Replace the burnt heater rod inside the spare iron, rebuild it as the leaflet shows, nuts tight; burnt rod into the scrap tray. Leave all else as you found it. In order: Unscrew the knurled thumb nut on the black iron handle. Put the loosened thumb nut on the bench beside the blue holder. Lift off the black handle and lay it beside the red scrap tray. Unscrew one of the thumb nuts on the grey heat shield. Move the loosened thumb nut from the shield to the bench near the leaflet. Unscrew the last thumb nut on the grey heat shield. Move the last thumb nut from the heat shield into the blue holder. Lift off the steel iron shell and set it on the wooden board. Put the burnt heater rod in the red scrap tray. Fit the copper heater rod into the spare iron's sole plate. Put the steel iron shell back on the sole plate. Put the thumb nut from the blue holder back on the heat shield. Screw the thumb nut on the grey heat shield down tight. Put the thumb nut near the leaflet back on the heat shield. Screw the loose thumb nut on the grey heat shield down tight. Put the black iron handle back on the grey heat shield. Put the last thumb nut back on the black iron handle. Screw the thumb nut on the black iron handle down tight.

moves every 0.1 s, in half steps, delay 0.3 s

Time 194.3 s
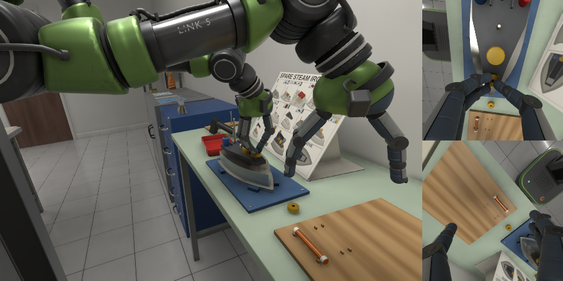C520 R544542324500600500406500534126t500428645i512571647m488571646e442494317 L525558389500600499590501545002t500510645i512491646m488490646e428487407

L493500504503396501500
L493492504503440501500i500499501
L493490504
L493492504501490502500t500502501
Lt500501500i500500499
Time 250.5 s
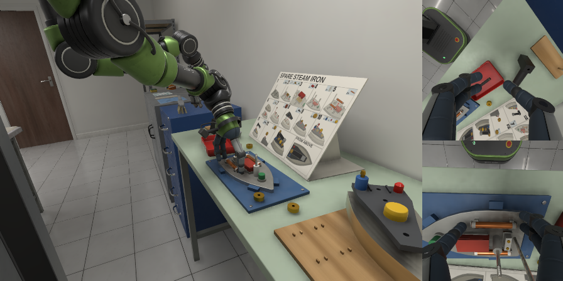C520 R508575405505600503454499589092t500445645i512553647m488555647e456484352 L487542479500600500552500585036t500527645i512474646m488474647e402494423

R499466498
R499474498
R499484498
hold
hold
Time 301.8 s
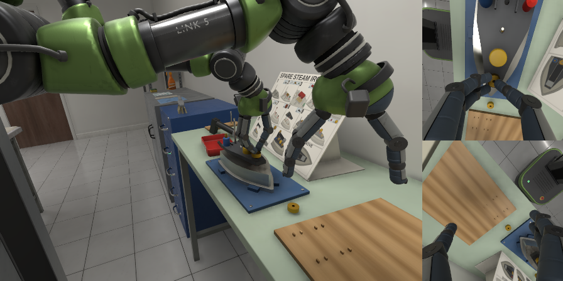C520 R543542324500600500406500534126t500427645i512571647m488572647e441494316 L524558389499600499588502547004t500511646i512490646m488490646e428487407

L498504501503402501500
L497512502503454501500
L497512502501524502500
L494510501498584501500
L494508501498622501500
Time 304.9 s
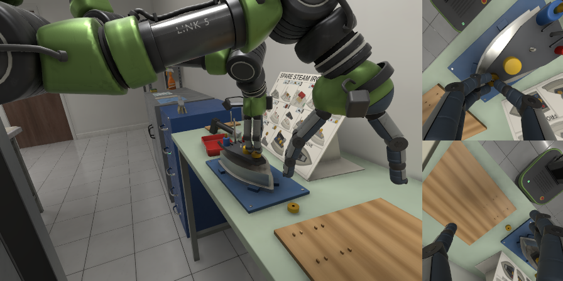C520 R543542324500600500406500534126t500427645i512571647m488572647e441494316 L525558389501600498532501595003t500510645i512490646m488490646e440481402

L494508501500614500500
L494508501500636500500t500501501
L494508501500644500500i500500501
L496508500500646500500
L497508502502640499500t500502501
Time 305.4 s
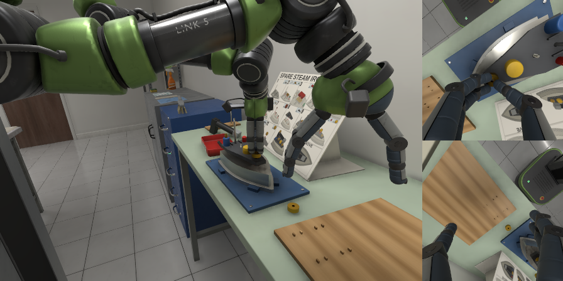C520 R543542324500600500406500534126t500427645i512571647m488572647e441494316 L525558389500600500535500594002t500510645i512490646m488491646e440480402

L497508502501632497500
L497504502500612496500
L497496502498574497500
L497490502499524498500
L498490501499464498500t500501501i500499500
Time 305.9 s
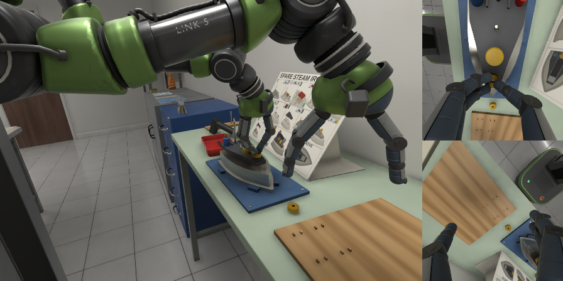C520 R543542324500600500406500534126t500427645i512571647m488572647e442494316 L525558389499600500597501522003t500510645i512491647m488490646e427488409

L498492501500420500500
L497496499500388500500t500499500
L499496498500370500500
L500498500501360497500
L503496501503356498500
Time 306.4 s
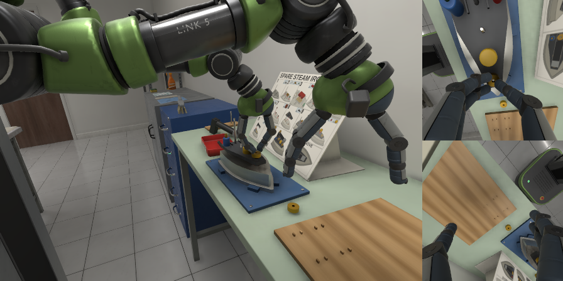C520 R543542324500600500406500534126t500427645i512571647m488572647e442494316 L524558390499600500599501512004t500512646i512490647m488490646e425489410

L503496501502356499500
L501496502503362501500
L499504503503398501500
L497512502503446501500
L495514503501518502500
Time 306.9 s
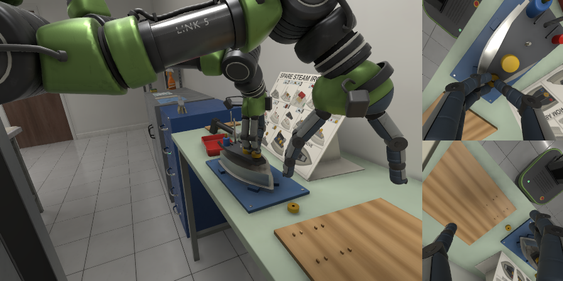C520 R543542324500600500406500534126t500427645i512571647m488572647e441494316 L525558389500600499547501588004t500511646i512490647m488490646e437483403

L494510501498578501500
L494510501498620501500
L494510501500638500500i500501500
L494510501500644500500
L496510500500646500500
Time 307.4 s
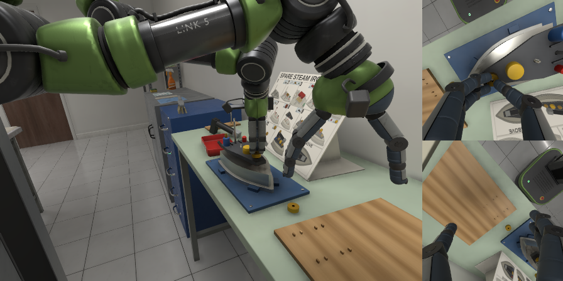C520 R543542324500600500406500534126t500427645i512571647m488572647e441494316 L525558389500600500521500598003t500510645i512490647m488490646e443479401

L496508500499640498500
L494508501499632498500
L494504501500604496500
L496494500500566496500
L496490500499510498500
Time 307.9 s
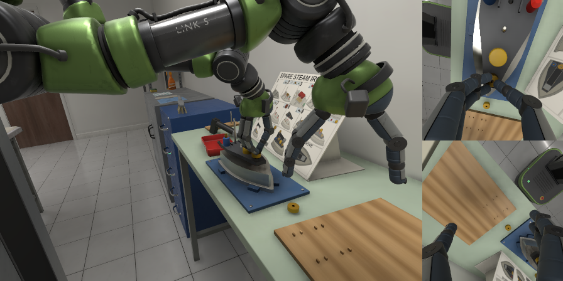C520 R543542324500600500406500534126t500427645i512571647m488572647e442494316 L525558389499600500593501536003t500510645i512491647m488490646e428487408

L497492499498454501500
L498492501498412501500
L498496501500384500500
L500496500501368497500
L502498499501360497500
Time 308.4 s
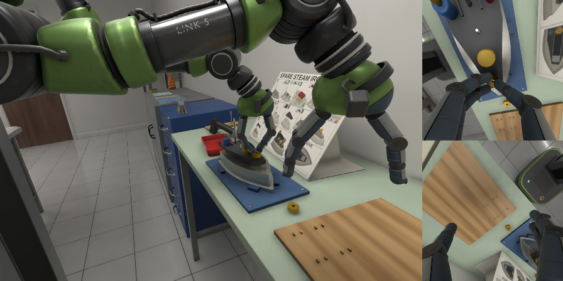C520 R543542324500600500406500534126t500427645i512571647m488572647e442494316 L525558389499600500600501501003t500511646i512491647m488490646e424489411

L502496499502356499500
L502496499502356499500
L499498503503366501500
L499506503503406501500
L497512502503460501500
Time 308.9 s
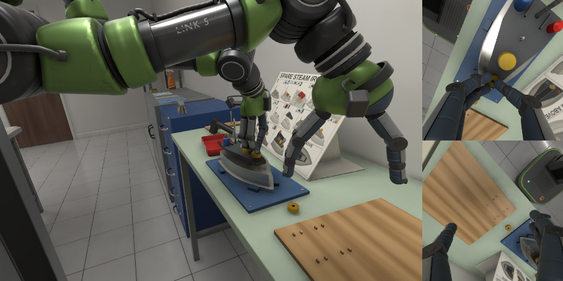C520 R543542324500600500406500534126t500427645i512571647m488572647e441494316 L525558389500600498561501579003t500511646i512491647m488490646e434484404

L497512502501532502500
L496510500500588500500
L494510501498626501500
L494510501500640500500i500499500
L494510501500644500500
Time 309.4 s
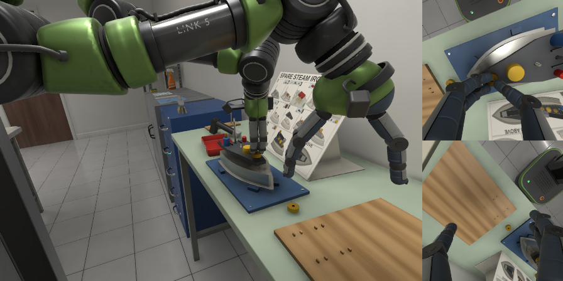C520 R543542324500600500406500534126t500427645i512571647m488572647e441494316 L525558389501600500511500599002t500510645i512491647m488490646e445477400

L496508500500644500500
L496508500499638498500
L494508501499630498500t500501501
L496502500500598496500
L496494500t500501501
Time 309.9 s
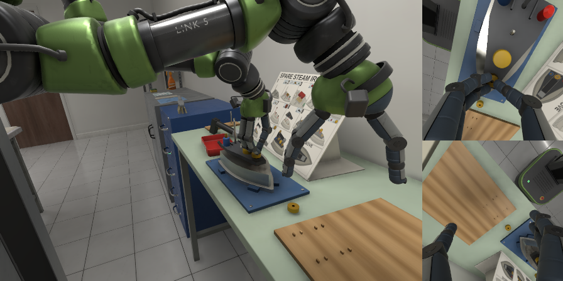C520 R543542324500600500406500534126t500427645i512571647m488572647e442494316 L525559389499600500586501551003t500510645i512490646m488490646e430487407

L496490500499526498500
hold
hold
Lt500499499
hold
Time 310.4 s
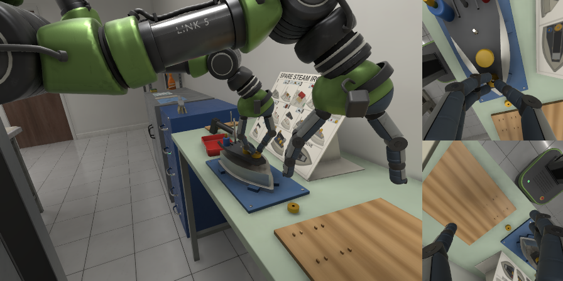C520 R543542324500600500406500534126t500427645i512571647m488572647e442494316 L525558389500600500600500491004t500511646i512490647m488490646e424489411

hold
L498498501500462500500
L498500501500424500500
L498498501500390500500
L500498500502372499500
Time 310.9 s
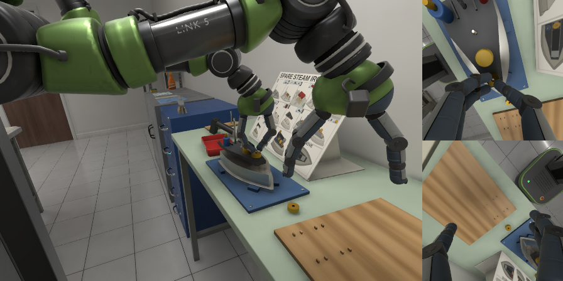C520 R543542324500600500406500534126t500427645i512571647m488572647e441494316 L525557389500600500600500490003t500510645i512490647m488490646e424489411

L500498500502362499500
L502496499502356499500
L501496502502356499500
L501496502502356499500
L499502503503384501500
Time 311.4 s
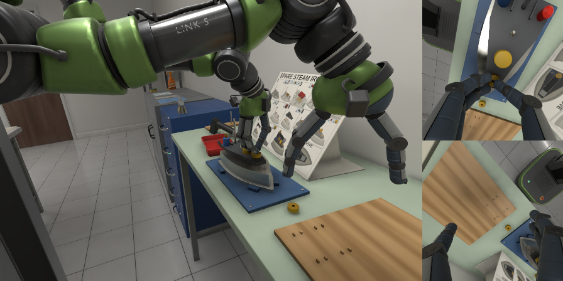C520 R543542324500600500406500534126t500427645i512571647m488572647e441494316 L524558389499600499576502565003t500510645i512490647m488490646e429487407

L497510502503428501500
L497514502503496501500
L496510500501564502500
L494508501500610500500i500501500
L494508501500634500500t500501501
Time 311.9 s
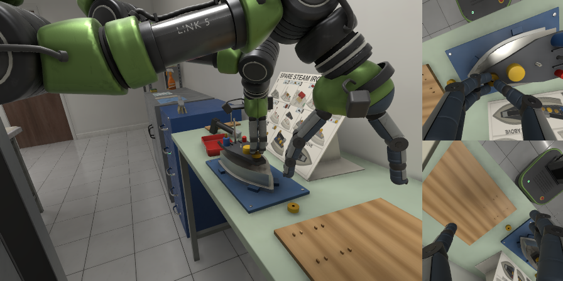C520 R543542324500600500406500534126t500427645i512571647m488572647e441494316 L525559389501600500505500600003t500510645i512490646m488490646e445477400

L495508503500644500500
L495508503500646500500
L495508503502642499500
L494508501501634497500
L497504502500616496500
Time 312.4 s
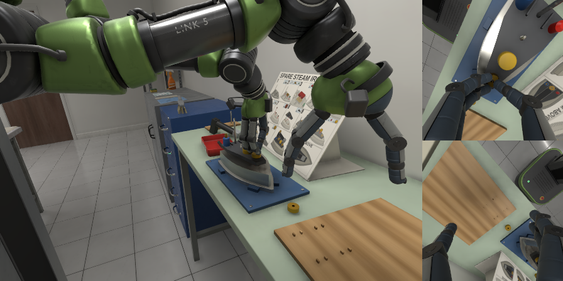C520 R543542324500600500406500534126t500427645i512571647m488572647e442494316 L525559389499600499574501567002t500510645i512491646m488491646e434484404

L497496502498578497500
L497490502499528498500
L498490501499470498500t500501501
L497492499500424500500
L497496499500390500500
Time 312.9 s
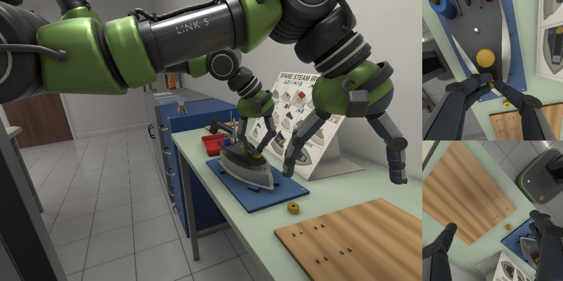C520 R543542324500600500406500534126t500427645i512571647m488572647e442494316 L525559389500600500600500494003t500511645i512491646m488490646e424489411

L499496498500372500500t500499499
L500496500501360497500
L503496501502356499500
L503496501502356499500
L501498502503360501500
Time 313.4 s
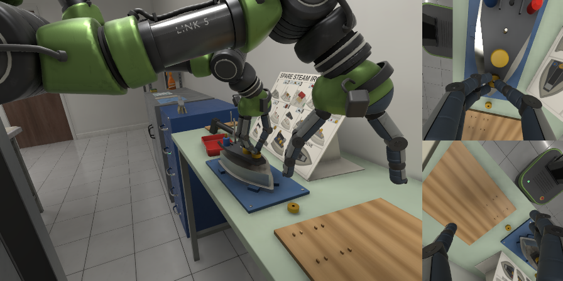C520 R543542324500600500406500534126t500427645i512571647m488572647e441494316 L524558389499600499585502552003t500511646i512491646m488490646e427488408

L498504501503394501500
L497512502
L497512502501510502500
L497508502500574500500
L494508501500618500500t500501501
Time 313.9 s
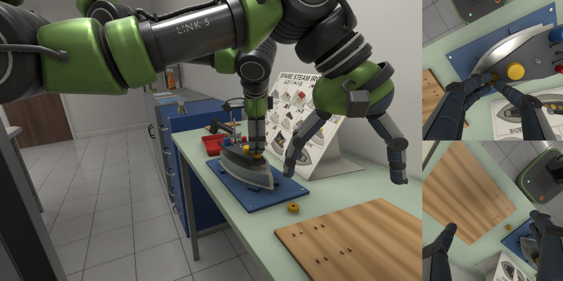C520 R543542324500600500406500534126t500427645i512571647m488572647e441494316 L525558389501600499510500600003t500510645i512491646m488490646e444478400

L494508501500638500500
L495508503500644500500i500499500
L497508502500644500500
L497508502501640497500
L494508501501632497500
